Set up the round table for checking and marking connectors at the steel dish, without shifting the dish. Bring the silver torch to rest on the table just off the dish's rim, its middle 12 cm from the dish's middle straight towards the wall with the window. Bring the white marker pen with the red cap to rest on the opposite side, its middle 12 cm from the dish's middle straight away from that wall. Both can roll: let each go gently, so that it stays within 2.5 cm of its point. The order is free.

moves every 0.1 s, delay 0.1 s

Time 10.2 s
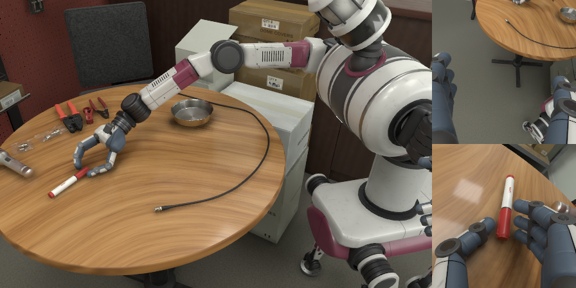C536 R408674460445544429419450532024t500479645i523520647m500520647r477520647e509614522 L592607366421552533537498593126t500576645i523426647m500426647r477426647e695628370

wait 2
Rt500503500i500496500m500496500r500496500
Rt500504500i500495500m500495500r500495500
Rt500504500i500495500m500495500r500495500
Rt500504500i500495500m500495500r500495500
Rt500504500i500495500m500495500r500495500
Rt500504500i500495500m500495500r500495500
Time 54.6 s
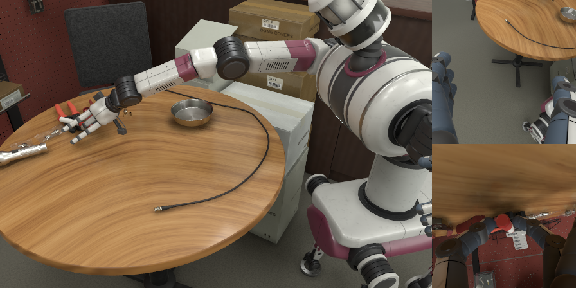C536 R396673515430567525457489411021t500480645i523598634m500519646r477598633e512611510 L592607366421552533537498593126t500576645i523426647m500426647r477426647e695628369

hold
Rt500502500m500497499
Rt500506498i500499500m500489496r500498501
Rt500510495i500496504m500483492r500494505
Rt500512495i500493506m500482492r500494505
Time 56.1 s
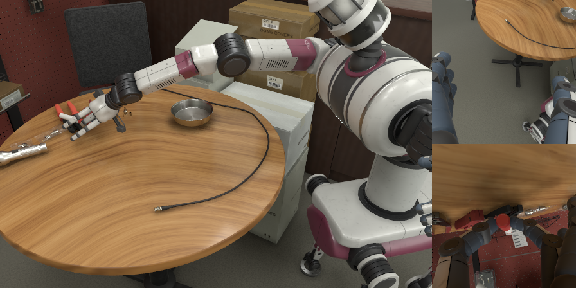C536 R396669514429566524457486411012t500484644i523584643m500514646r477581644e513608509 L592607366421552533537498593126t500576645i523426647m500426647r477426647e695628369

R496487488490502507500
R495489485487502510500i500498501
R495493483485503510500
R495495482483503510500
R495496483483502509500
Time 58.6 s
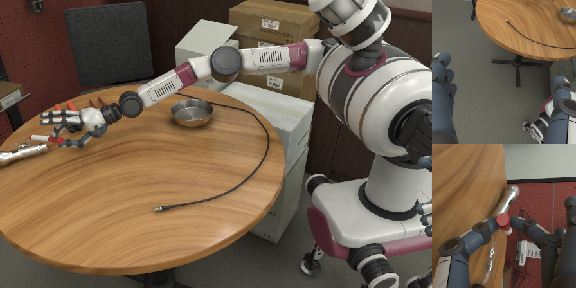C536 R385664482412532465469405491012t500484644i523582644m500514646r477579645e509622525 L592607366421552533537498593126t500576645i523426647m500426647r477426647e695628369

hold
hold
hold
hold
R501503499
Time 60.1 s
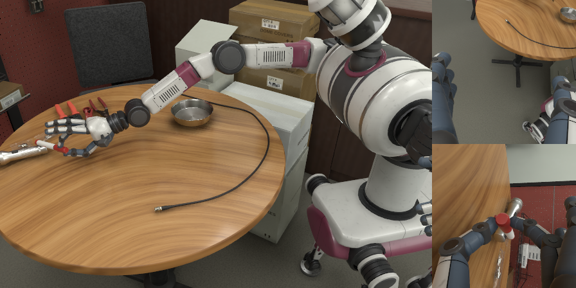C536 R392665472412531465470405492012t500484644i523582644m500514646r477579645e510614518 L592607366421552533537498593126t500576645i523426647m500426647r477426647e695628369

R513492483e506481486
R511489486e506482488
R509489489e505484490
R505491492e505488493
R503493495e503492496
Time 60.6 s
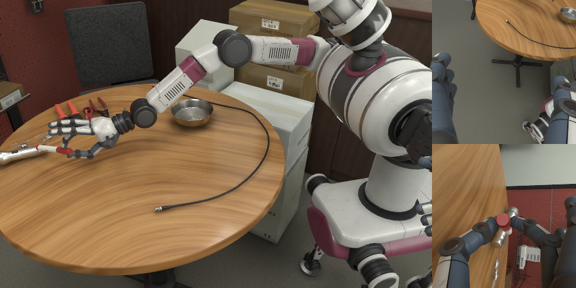C536 R398661464412532465469405492012t500484644i523582644m500514646r477579645e513604511 L592607366421552533537498593126t500576645i523426647m500426647r477426647e695628369

R502495498e502495498
R501498499e501498499
Ri500499500m500483493r500499500
hold
Rt500515493i500499500m500479491
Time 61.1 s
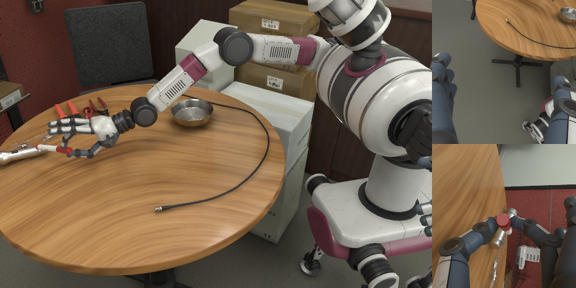C536 R398659463412532465469405492012t500484644i523581644m500514646r477578645e514601510 L592607366421552533537498593126t500576645i523426647m500426647r477426647e695628369

R498498503499500499500t500519491i500498501m500472486r500501500
R496498506497501499500t500520490i500497501m500471485
R494496510495501499500
R492495512493500499500t500519491r500499500
R490495514491499498500
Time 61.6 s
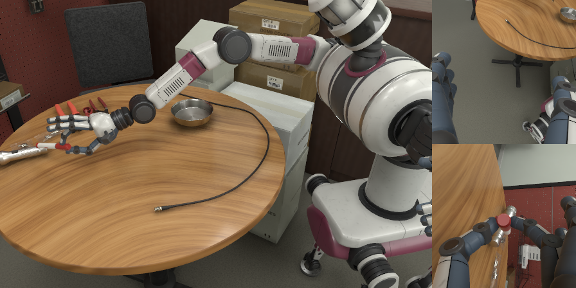C536 R396658466412531464468405497011t500485644i523578645m500514646r477579645e513602513 L592607366421552533537498593126t500576645i523426647m500426647r477426647e695628369

R489497516490500497500
R488497518490500497500
R488498517490500497500
R487500517490499498500
R487502516490499498500
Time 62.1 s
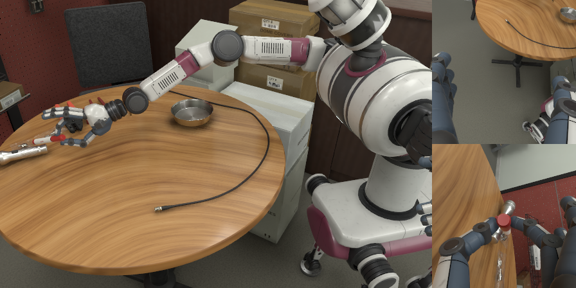C536 R390656475414529458462409515011t500485644i523577645m500514646r477577645e509614529 L592607366421552533537498593126t500576645i523426647m500426647r477426647e695628369

R489502515491500498500
R491503514492500498500
R494505510495500499500
R496508508497500499500
R499504501498500500500
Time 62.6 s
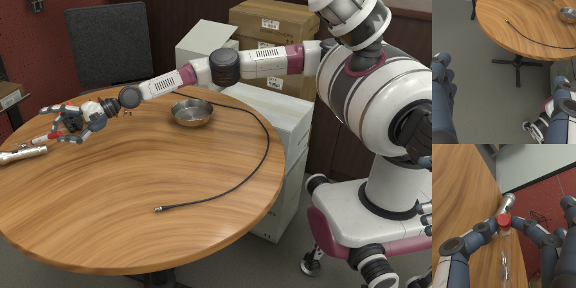C536 R385659482415527455459412525011t500485644i523577645m500514646r477577645e509628533 L592607366421552533537498593126t500576645i523426647m500426647r477426647e695628369

hold
R500499499
hold
hold
hold
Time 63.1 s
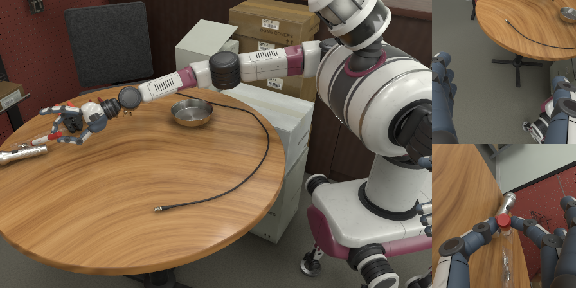C536 R385660482415527455459413526011t500485644i523577645m500514646r477577645e509630532 L592607366421552533537498593126t500576645i523426647m500426647r477426647e695628369

hold
hold
hold
R500502501
R500505501
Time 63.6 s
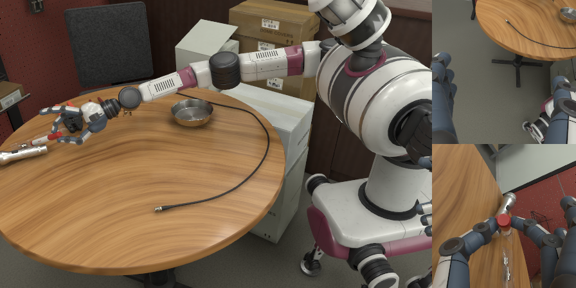C536 R385659482415527455459413526011t500485644i523577645m500514646r477577645e509630532 L592607366421552533537498593126t500576645i523426647m500426647r477426647e695628369

R501507500
R503507499
R503506499
R503506498
hold
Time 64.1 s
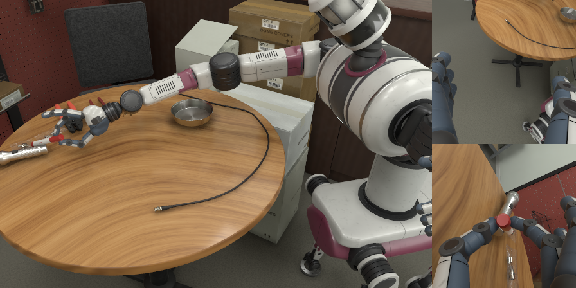C536 R386663481415526455459412526011t500485644i523577645m500514646r477577645e509632533 L592607366421552533537498593126t500576645i523426647m500426647r477426647e695628369

hold
hold
hold
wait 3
R501501499
R502500498
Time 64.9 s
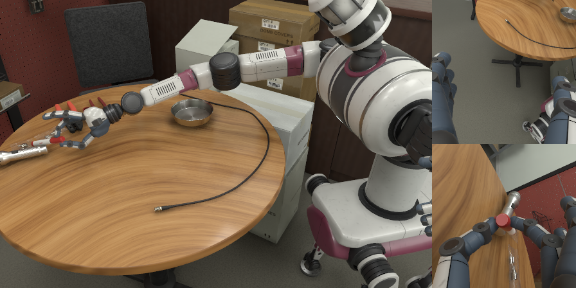C536 R386663481415526455459412526012t500485644i523577645m500514646r477577645e509632534 L592607366421552533537498593126t500576645i523426647m500426647r477426647e695628369

R504500496
R506501495
R507501494
R506501495
R506501496
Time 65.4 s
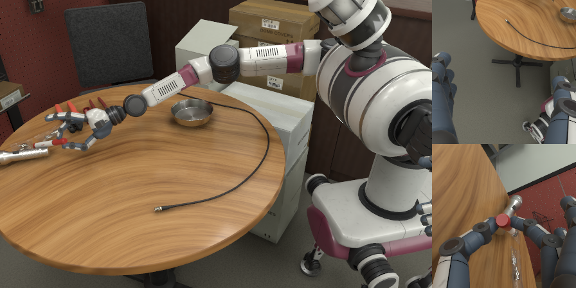C536 R389663479415526455460412526012t500485644i523577645m500514646r477577645e509626536 L592607366421552533537498593126t500576645i523426647m500426647r477426647e695628369

R505501497
hold
hold
R500500499
hold
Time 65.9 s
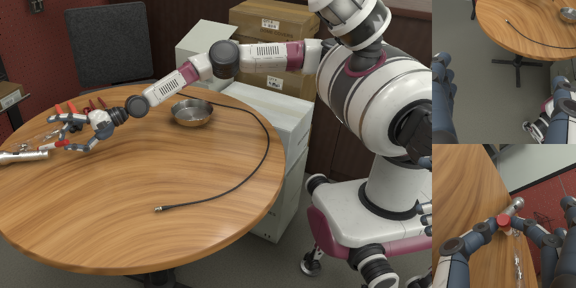C536 R391664478415527455459412526011t500485644i523577645m500514646r477577645e509623536 L592607366421552533537498593126t500576645i523426647m500426647r477426647e695628369

hold
hold
hold
hold
hold
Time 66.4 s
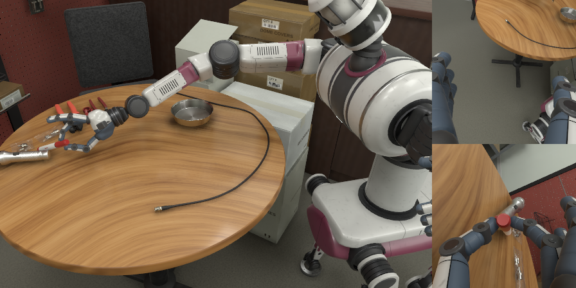C536 R391664478415527455459413526011t500485644i523577645m500514646r477577645e509623536 L592607366421552533537498593126t500576645i523426647m500426647r477426647e695628369

hold
R500496499
R500493498500501500500
R499492497501502500500
R498494496502503500500
R496497494504505499500
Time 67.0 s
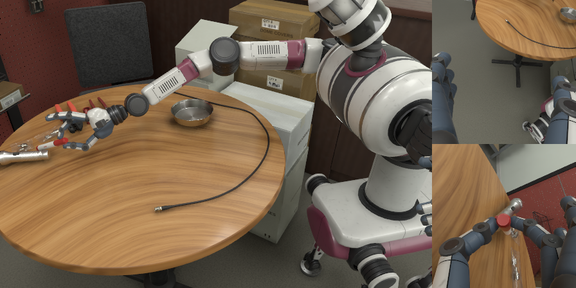C536 R390661477414527457459412526011t500485644i523577645m500514646r477577645e508620534 L592607366421552533537498593126t500576645i523426647m500426647r477426647e695628369

R494499493505507499500
R493500493505509499500
R493499492505509500500
R493500493505508500500
R495500492504506500500
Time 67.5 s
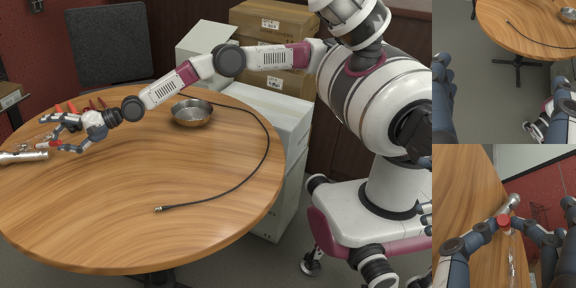C536 R387661473410531471462411524011t500485644i523577645m500514646r477578645e510615517 L592607366421552533537498593126t500576645i523426647m500426647r477426647e695628369

R498502492
R499504495501502501500
R500506498
R502507498
R502506499
